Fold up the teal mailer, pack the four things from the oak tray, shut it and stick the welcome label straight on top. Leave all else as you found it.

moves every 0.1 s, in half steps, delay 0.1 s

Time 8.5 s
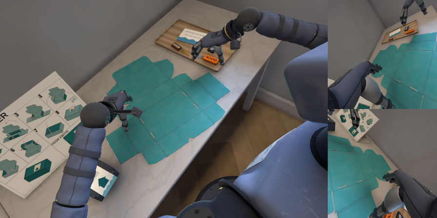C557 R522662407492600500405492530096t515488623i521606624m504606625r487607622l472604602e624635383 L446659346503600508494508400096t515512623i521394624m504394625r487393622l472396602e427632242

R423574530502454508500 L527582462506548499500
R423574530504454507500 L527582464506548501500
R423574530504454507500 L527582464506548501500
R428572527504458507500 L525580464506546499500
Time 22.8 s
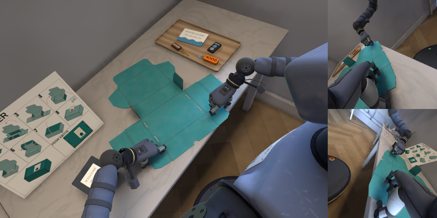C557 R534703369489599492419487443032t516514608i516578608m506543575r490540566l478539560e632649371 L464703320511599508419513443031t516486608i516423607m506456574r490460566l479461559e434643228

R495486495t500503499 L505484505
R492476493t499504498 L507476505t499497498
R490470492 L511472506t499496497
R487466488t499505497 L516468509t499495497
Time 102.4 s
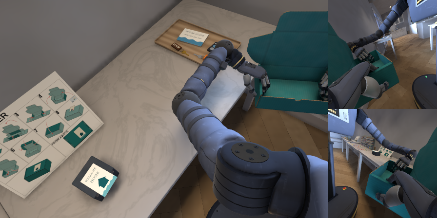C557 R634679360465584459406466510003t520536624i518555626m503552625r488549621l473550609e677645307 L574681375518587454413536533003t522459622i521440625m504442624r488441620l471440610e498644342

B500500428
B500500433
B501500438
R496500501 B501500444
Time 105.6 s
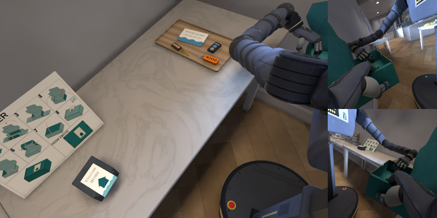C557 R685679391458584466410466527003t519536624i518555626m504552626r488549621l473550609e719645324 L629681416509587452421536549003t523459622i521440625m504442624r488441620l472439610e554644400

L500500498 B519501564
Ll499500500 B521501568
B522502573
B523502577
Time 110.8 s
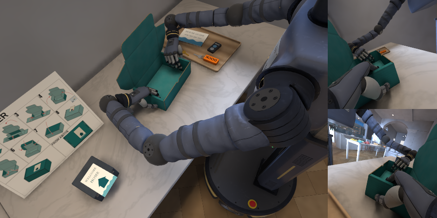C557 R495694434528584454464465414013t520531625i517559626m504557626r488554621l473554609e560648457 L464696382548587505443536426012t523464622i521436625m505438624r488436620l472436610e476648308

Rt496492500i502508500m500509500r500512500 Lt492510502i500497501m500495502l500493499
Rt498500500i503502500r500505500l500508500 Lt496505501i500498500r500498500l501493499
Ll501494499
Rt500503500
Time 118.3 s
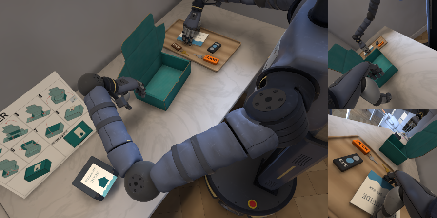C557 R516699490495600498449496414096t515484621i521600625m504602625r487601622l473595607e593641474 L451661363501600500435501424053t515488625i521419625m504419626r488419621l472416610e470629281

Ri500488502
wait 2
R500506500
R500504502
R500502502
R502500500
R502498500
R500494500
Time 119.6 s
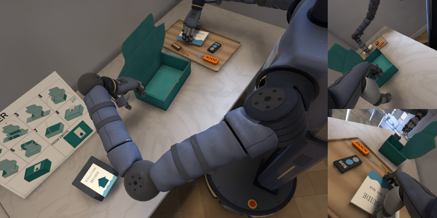C557 R516696490496600497449496414096t515484622i521600625m504601625r487601622l473595607e593640475 L451662364501600500435501424053t515488625i521419625m504419626r488419621l472416610e470629281

R504428469e531476514
R505430438e543478511
R497440415
R483452408
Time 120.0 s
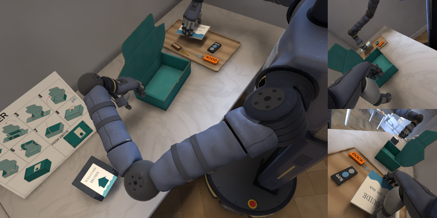C557 R517682484496600498449496414096t515484622i521600625m504601625r487601622l473595607e600636477 L451662364501600500435501424053t515488625i521419625m504419626r488419621l472416610e470629281

R470462404
R464466405
R460470404
R460474404
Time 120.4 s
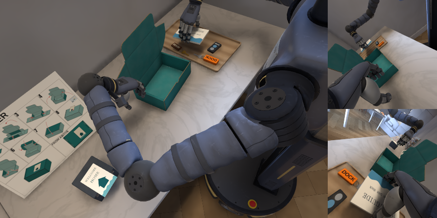C557 R511673464496600498449496414096t515484622i521600625m504601625r487601622l473595607e599636477 L451662364501600500435501424053t515488625i521419625m504419626r488419621l472416610e470629281

R456478405
R454480405e447510489
R452484406e440508486
R450486406
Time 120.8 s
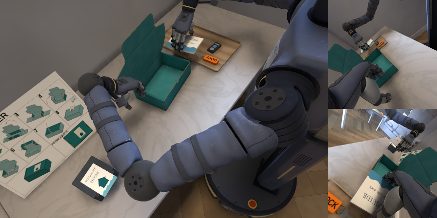C557 R502669443496600497449496414096t515484622i521600625m504601625r487601622l473595607e589639475 L451662364501600500435501424053t515488625i521419625m504419626r488419621l472416610e470629281

R446490407
R444494409t499519504i500487502m500495500
R441500412
R439506415
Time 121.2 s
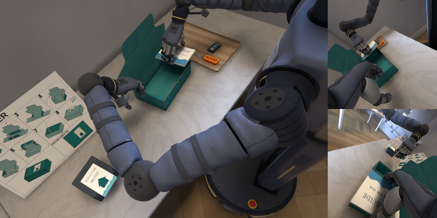C557 R490667424496600497449496414096t515485622i521600625m504601625r487601622l473595607e574641469 L451662364501600500435501424053t515488625i521419625m504419626r488419621l472416610e470629281

R441512424
R444518438
R453524459
R463528479
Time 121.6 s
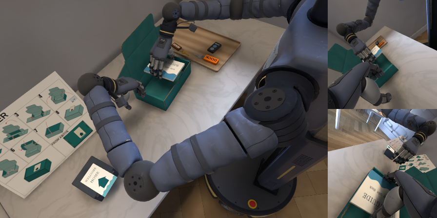C557 R478669407496600497449496414096t515485622i521600625m504601625r487601622l473595607e559643460 L450662364501600500435501424053t515488625i521419625m504419626r488419621l472416610e470629281

R478520492
R491510498
R498502500
hold
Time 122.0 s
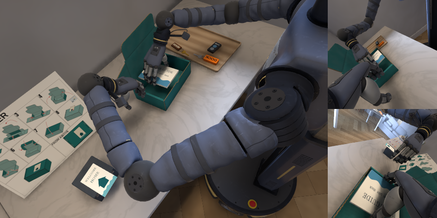C557 R472674404496600497449496414096t515485622i521600625m504601625r487601622l473595607e555644456 L450662364501600500435501424053t515488625i521419625m504419626r488419621l472416610e470629281

hold
hold
R496508499
R494518499
R492524500
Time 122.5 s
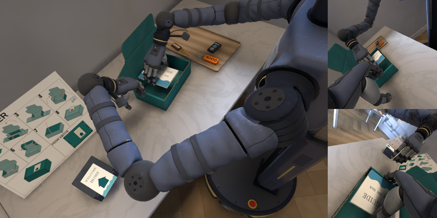C557 R471674404496600497449495414096t515485622i521600625m504601625r487601622l473595607e555645455 L451662364501600500435501424053t515488625i521419625m504419626r488419621l472416610e470629281

R490528500
R494550499
R498574498
R500580498
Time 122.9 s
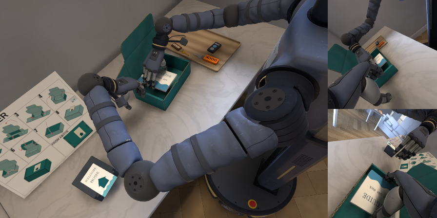C557 R470682404496600497449495414096t515485622i521600625m504601625r487601622l473595607e555647453 L451662364501600500435501424053t515488625i521419625m504419626r488419621l472416610e470629281

R500570500
R498550500
R498530500
R498514500
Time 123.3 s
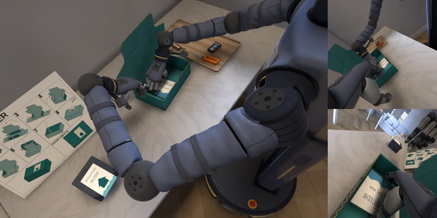C557 R469697404496600497449496414096t515485622i521600625m504601625r487601622l473595607e557653450 L451662364501600500435501424053t515488625i521419625m504419626r488419621l472416610e470629281

Rt498514504i500490502m500496500
R500502502t499505501i500497501m500499500r500499500
Rt500499500i500501500m500501500r500501500l500501500
Rt500499500i500502500m500503500r500503500l500502499
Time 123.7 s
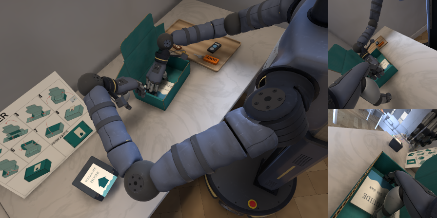C557 R469699404496600497449495414096t515484621i521600625m504601625r487601622l473595607e557653449 L451662364501600500435501424053t515488625i521419625m504419626r488419621l472416610e470629281

Rt500498499i500503500m500504500r500503500l500503498
Rt500497499i500504499m500505500r500505500l500505498
Rt500494496i500511495m500511496r500511495l499515491
Rt500496497i500510495m500509496l499514492
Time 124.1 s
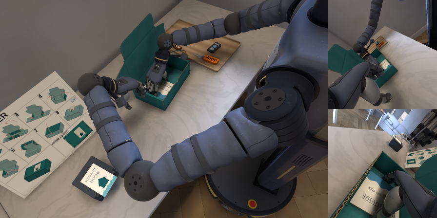C557 R469699404496600497449495414096t515481620i521605624m504605625r487605622l473595607e557653449 L451662364501600500435501424053t515488625i521419625m504419626r488419621l472416610e470629281

Rt500500499i500511495
Rt500503501r500502499
Rl499504497
hold
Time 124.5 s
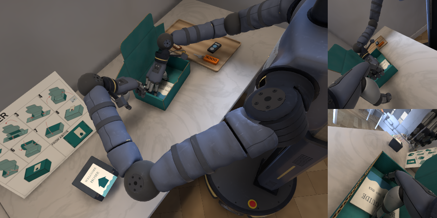C557 R469699404496600497449495414096t515479619i521611622m504614621r487614617l472608600e557653449 L451662364501600500435501424053t515488625i521419625m504419626r488419621l472416610e470629281

Rt500500499i500504497
hold
Rl500503498
hold
hold
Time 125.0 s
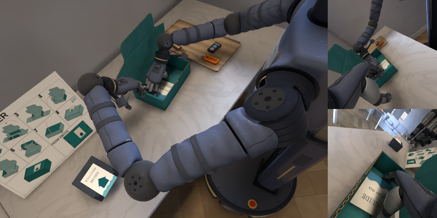C557 R469699404496600497449495414096t515480619i521612622m504614621r487614617l472610599e557653449 L451662364501600500435501424053t515488625i521419625m504419626r488419621l472416610e470629281

hold
R500478500e496488511
R500452500
R503416505
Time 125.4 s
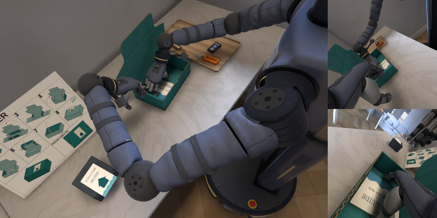C557 R469698404496600497449496414096t515480619i521612622m504614621r487614617l472612597e556652450 L451662364501600500435501424053t515488625i521419625m504419626r488419621l472416610e470629281

R512394516t500504503i500493503m500495503r500496502l500491506
R531398539t500511506i500483504m500487504r500489504l500485509
R553420558t500512505i500484503m500487503r500489504
R580456571500504498500t500513503m500488502r500491502
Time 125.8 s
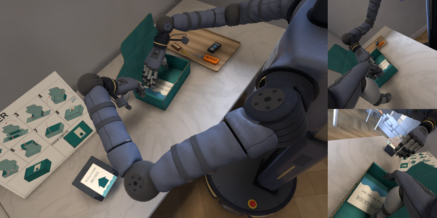C557 R472678408495600497449495414096t515484621i521604625m504609624r487610619l472604602e557646457 L450662363501600500435501424053t515488625i521419625m504419626r488419621l472416610e470629281

R599484573500506498500t500509501i500490499m500488500r500489501
R609504573502506498500t500505500i500489500m500488500r500487500
R609510573502504498500t500506500i500488500m500488500r500487500l500495503
R609516571499504496500t500512500m500488500r500488500l500486503e623480540
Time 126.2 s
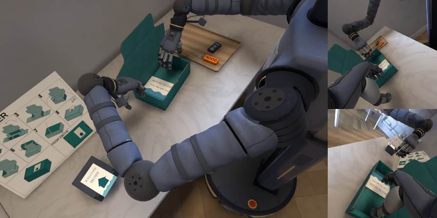C557 R492672424496600498446496416077t515497624i521587625m504592625r487595621l472597606e577644469 L451662364501600500435501424053t515488625i521419625m504419626r488419621l472416610e470629281

R608522569499506496500t500512500i500495500m500488500r500487500
R608526569501506496500t500511500i500495500m500495500r500495500
R602530567502506498500t500505500i500499500r500495500l500495500
R581532555500504498500t500504500i500496500m500499500r500497500
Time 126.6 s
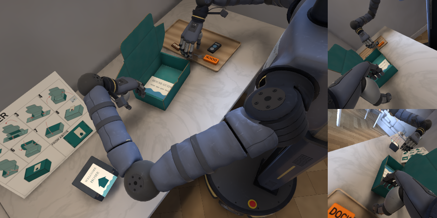C557 R515676439498600499442498418054t515510624i521579625m504579625r487580621l472583609e604639476 L451662364501600500435501424053t515488625i521419625m504419626r488419621l472416610e470629281

R559532539500502498500t500502500i500499500m500497500
R533522522t500504500
R514510509t500505500i500498500m500499500
R503504504t501512498i500494499m500498499
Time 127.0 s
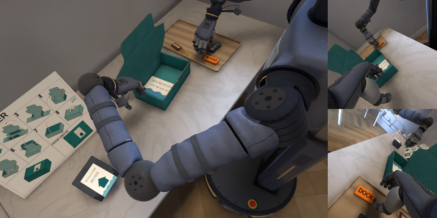C557 R528682448498600499441498419048t515514624i521577625m504577625r487578621l472580609e619633477 L451662364501600500435501424053t515488625i521419625m504419626r488419621l472416610e470629281

Rt500502500i500499500m500499500
Rt500498500i500502500m500501500
Rm500501501
R502502498t500497500i500503500m500502500r500501500
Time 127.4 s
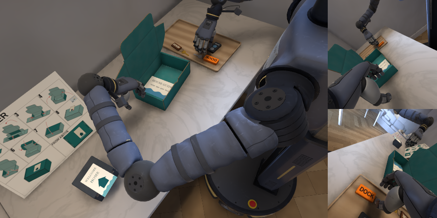C557 R529683448498600499441498419041t515519624i521575625m504576625r487577621l472580609e620633476 L451662364501600500435501424053t515488625i521419625m504419626r488419621l472416610e470629281

R511514492m500501500
R522528487
R527536484500498500500
R527538482500496500500
